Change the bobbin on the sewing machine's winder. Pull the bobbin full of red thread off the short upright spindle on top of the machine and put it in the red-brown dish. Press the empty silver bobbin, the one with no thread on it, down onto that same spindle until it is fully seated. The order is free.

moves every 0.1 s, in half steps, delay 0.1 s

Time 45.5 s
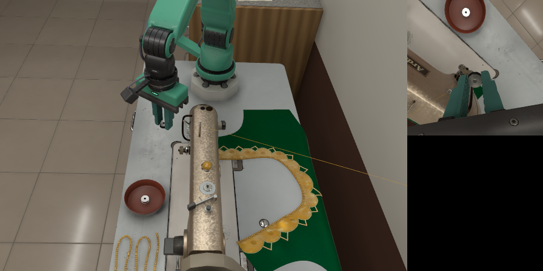C547 R480657398500600501415500552019

R547448383497480501500
R557460382500480500500
R565474383500478500500
R572486384500476500500
R574496391497476501500
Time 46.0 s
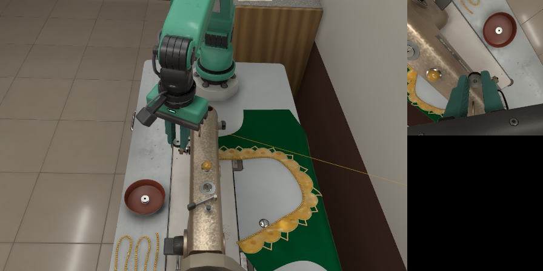C547 R491647374500600501408500539019

R574506400497478501500
R564512418498482499500
R553520436500486500500
R532522461
R517522480
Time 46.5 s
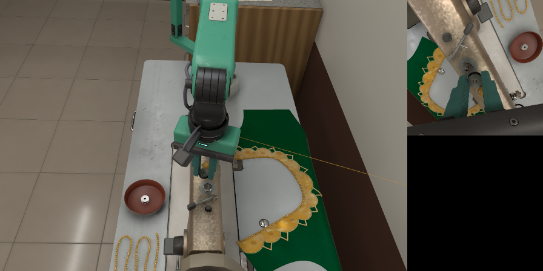C547 R503648357500600500404500527019

R504516493
hold
hold
R500500500
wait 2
R500502500
R500506500
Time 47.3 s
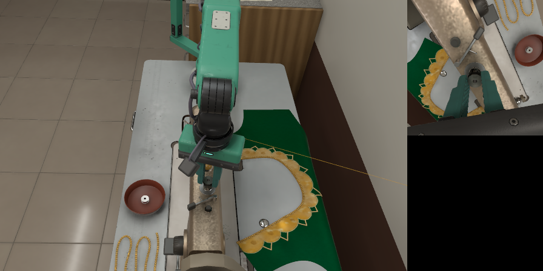C547 R505651354500600500403500525019

R500510500
R500512500
hold
R500504500
hold
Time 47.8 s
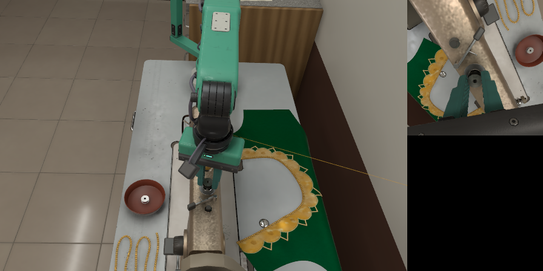C547 R505653354500600500403500525019

hold
R500502500
R500506500
R500510500
R500512500
R500512500
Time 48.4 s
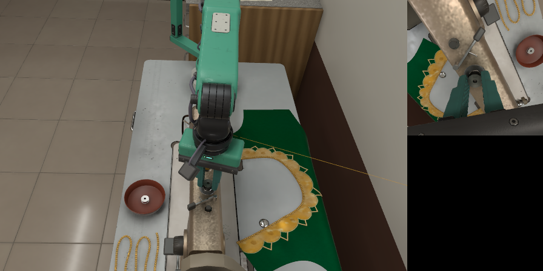C547 R505654354500600500403500525019

R500510500
R500508500
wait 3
R500504500
R500502500500500500515
hold
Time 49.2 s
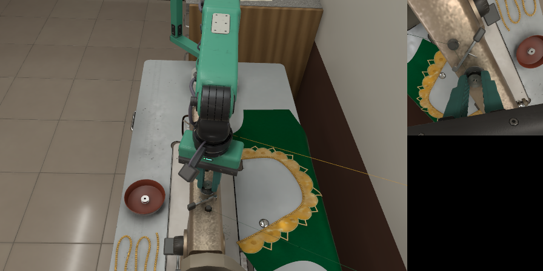C547 R505655354500600500403500525019

hold
R500498500
R500496500
R500488500
R500476500
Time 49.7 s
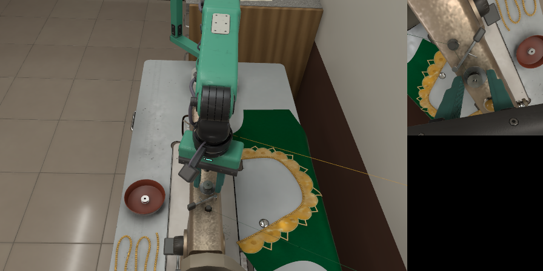C547 R505655354500600500403500525034

R496452502
R490432505500500500509
R474420514
R461422525500500500514
R456434529
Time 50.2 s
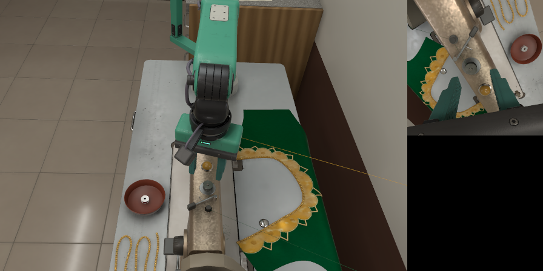C547 R503644356500600500403500525048

R458446528
R468464520
R477476514
hold
R493496503500500500503
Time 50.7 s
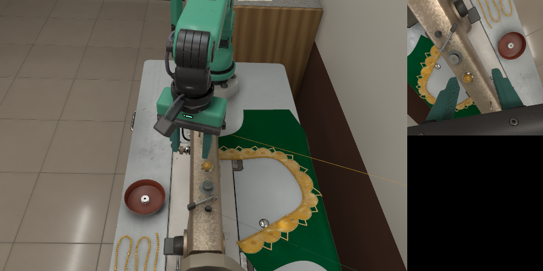C547 R496634360500600500403500525048

hold
R499500502
hold
hold
hold
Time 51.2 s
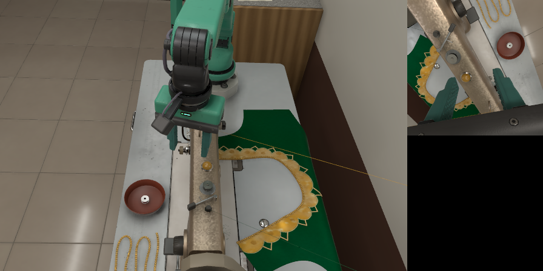C547 R495634361500600500403500525051

hold
hold
hold
hold
hold
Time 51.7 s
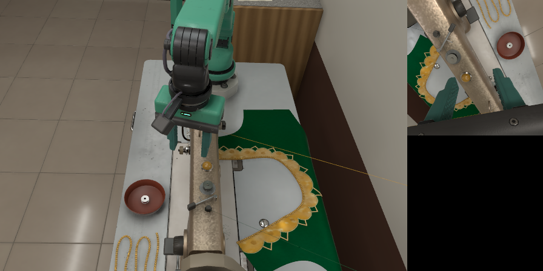C547 R495634361500600500403500525051

done
